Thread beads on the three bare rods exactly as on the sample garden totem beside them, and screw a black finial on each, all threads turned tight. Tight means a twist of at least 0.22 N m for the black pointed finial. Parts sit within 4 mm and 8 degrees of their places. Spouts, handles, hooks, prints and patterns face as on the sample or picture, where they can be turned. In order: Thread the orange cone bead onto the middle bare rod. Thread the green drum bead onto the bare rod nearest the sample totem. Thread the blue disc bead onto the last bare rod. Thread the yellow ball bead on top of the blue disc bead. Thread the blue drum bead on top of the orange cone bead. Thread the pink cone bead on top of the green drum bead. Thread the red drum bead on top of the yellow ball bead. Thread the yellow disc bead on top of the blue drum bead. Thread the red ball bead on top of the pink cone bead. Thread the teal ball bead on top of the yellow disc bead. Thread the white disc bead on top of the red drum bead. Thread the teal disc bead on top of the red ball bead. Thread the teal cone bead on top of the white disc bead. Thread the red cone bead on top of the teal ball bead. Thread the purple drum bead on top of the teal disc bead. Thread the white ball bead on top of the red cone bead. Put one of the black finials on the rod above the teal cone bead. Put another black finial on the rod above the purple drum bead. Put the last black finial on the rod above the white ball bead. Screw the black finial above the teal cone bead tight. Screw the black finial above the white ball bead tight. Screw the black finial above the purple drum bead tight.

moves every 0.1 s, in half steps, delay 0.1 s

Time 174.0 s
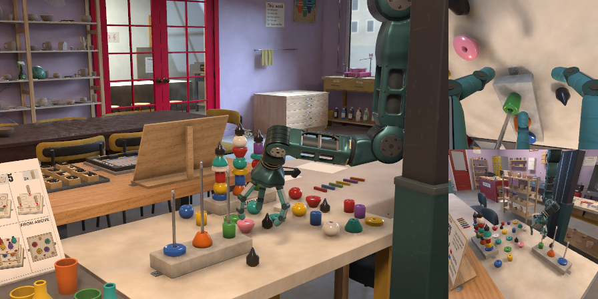C512 R522613599481598510497510401092t500446653i547527652m453527653e598560571

R559504595499504494500
R557504596499504494500
R555504596500506496500
R555506596498506497500
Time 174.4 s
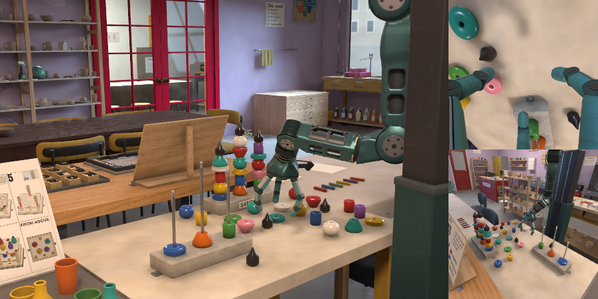C512 R535614620485599509494508400092t500446653i547527652m453527653e602560569

R554506598497504495500
R552508599499504494500
R549510598499504494500
R549514598499506494500
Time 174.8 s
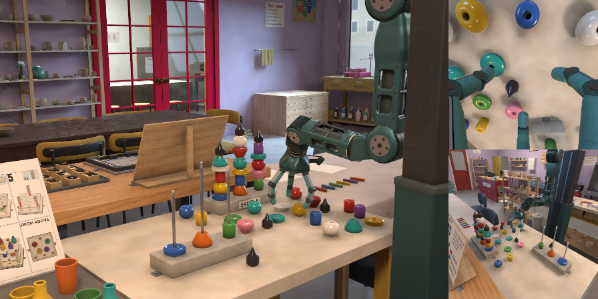C512 R547615641489599507491506401092t500446653i547527652m453527653e598560572

R548518597497506495500
R547524591497506495500
R537530569500506496500
R523532544500506496500
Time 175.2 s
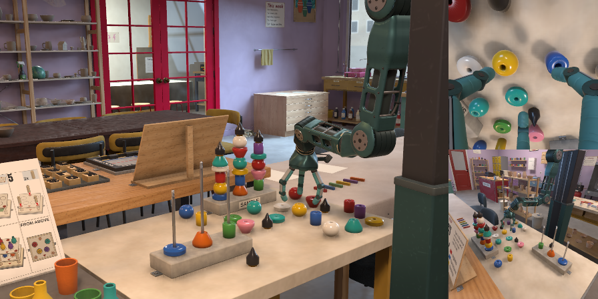C512 R557619661493600504487503401092t500446653i547527652m453527653e591559583

R509522520
hold
hold
hold
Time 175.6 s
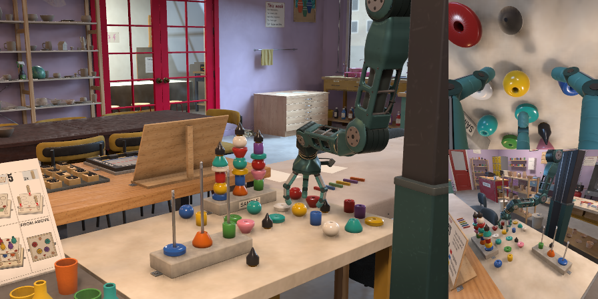C512 R561624667495600504485503401092t500446653i547527652m453527653e589558588

R502522499t500502500i498499500m502499500
R502542499t500508500i493496500m507496500
R502544499t500512500i490494500m510494500
R500534500t500512500i490494500m510494500
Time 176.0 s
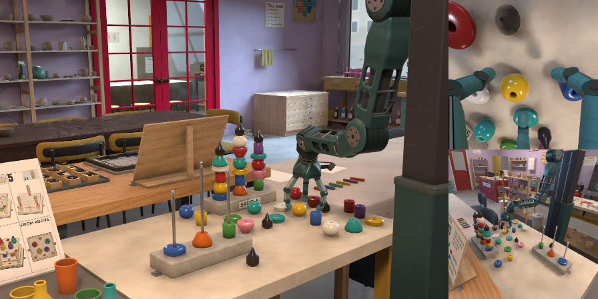C512 R561628667495600504485503401087t500448653i545526652m455526653e589558589

R500522500t500512500i490494500m510494500
R500512500t500512500i490494500m511494500
Rt500503499i497498499m503498499
Rt500505498i493496498m507496498
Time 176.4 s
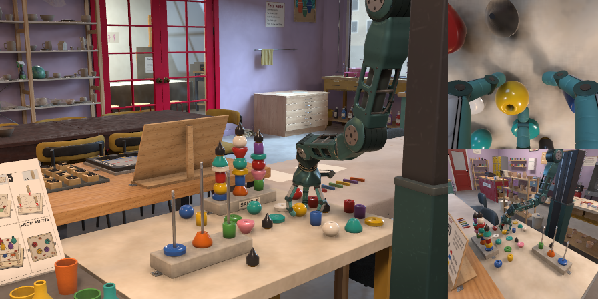C512 R561633667495600504485503401058t500464653i533519652m467519653e589558590

R500498500t500508497i491495497m511494496
R499492498i490494498
R493472495500498500500t500509498i493496498m511494497
R485454490500494500500
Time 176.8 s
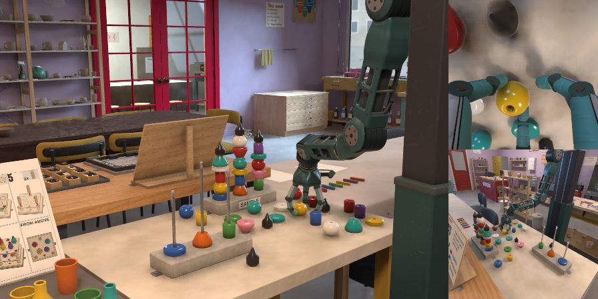C512 R561633667495600504485504401048t500466652i524514650m469518652e589558590

R473434481500492500500
R460422470500490500500m511493497
R448420461500490500500
R441426453498492501500
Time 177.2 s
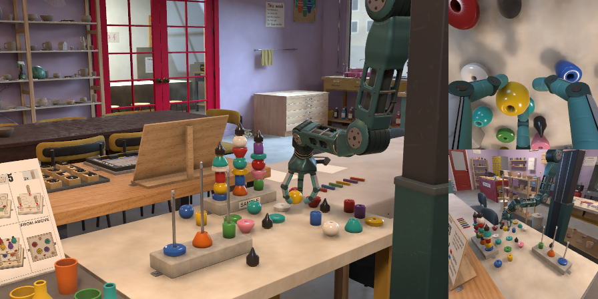C512 R555620663495600505490504401046t500466652i521512649m469518652e589558586

R436430452498492501500
R433432451498492501500
R430436450500492500500
R429440448500494500500
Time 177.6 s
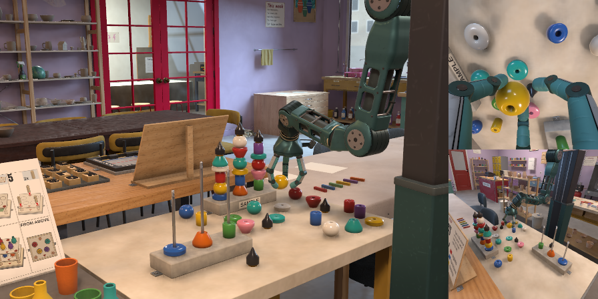C512 R542604652494600504496504400046t500466652i521512649m469518652e587559583

R427444445498494501500
R426444443497492499500
R428446442497494499500
R428448442498494501500
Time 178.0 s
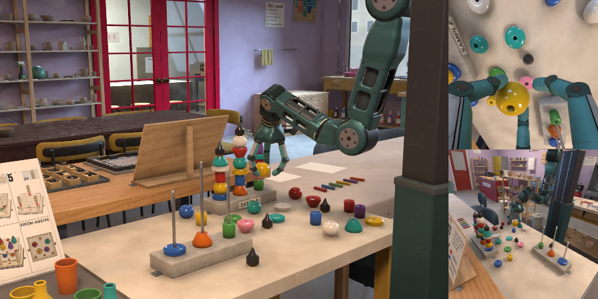C512 R527592640494600504502504400046t500466652i521512649m469518652e580557584

R427450440498494501500
R428450438500494500500
R431452436500494500500
R432456433498494501500
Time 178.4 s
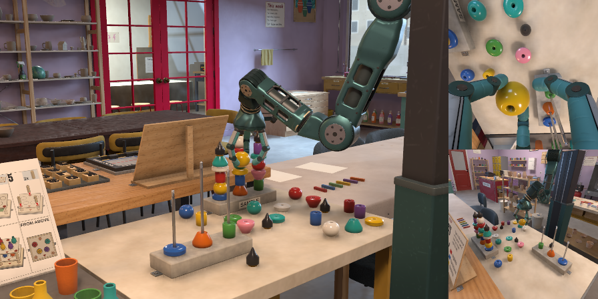C512 R511581627494600504506504400046t500466652i521512649m469518652e569554584

R432458429498494501500
R435460427500494500500
R438464423500496500500
R438466420498496501500
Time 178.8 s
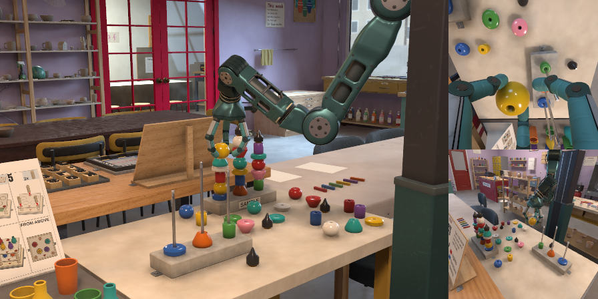C512 R497572612494600503510504401046t500466652i521512649m469518652e557549580

R441470416498496501500
R445476412500496500500
R449484407
R451490406498498501500
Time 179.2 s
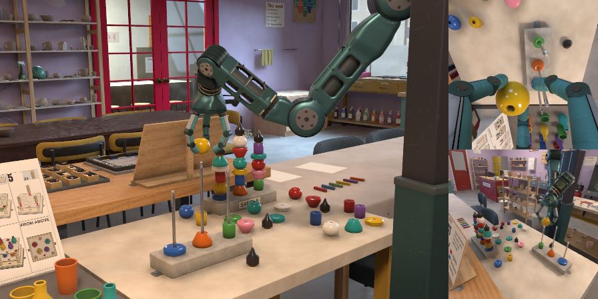C512 R484566594494600503513504401046t500466652i521512649m469518652e546543573

R453502405498500501500
R454516407
R460538417500506500500
R467558434498510501500
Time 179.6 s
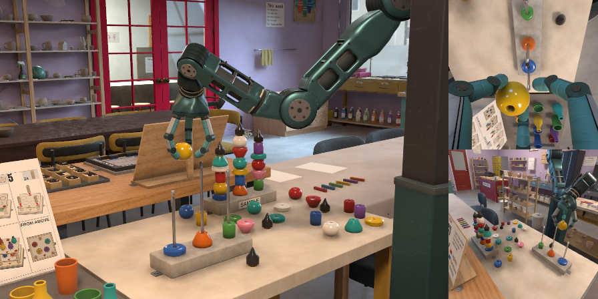C512 R474566573494600503513504401046t500466652i521512649m469518652e539536563

R480560461498510501500
R492550482499508503500
R498528497499506503500
hold
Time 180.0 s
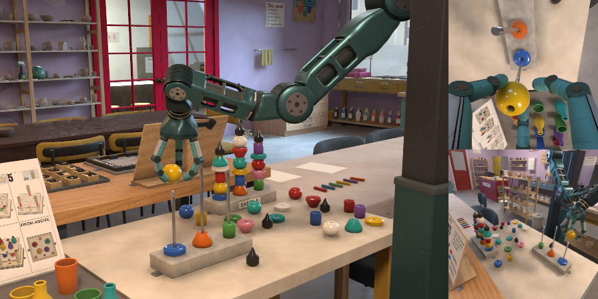C512 R469578563494600503507504400046t500466652i521512649m469518652e537533558

R500498500500500500500
hold
hold
R503508501
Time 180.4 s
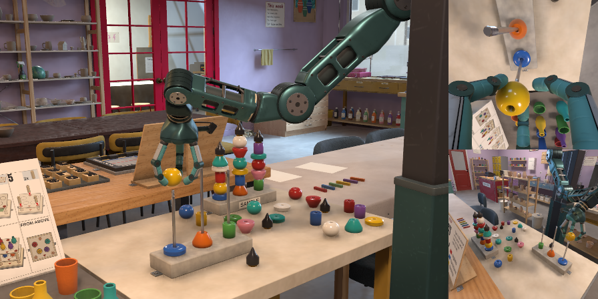C512 R469579563494600503505503400046t500466652i521512649m469518652e537533558

R504516502
R504520502
R501522502
R500532500503500505500
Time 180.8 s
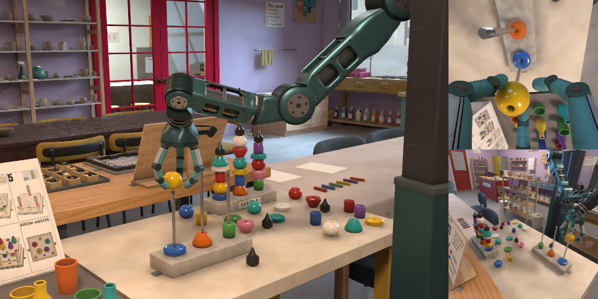C512 R469582563494600503505503400046t500466652i521512649m469518652e537534558

R501544497504500511500
R503564498508500518500
R503578498511500524500
R503586498515500526500
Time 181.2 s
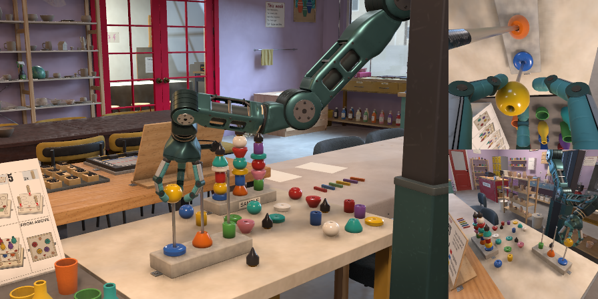C512 R469592563487599507505507400046t500466652i521512649m469518652e542538558

R503586498514500524500
R502584499507500517500
R500578500
R500562500
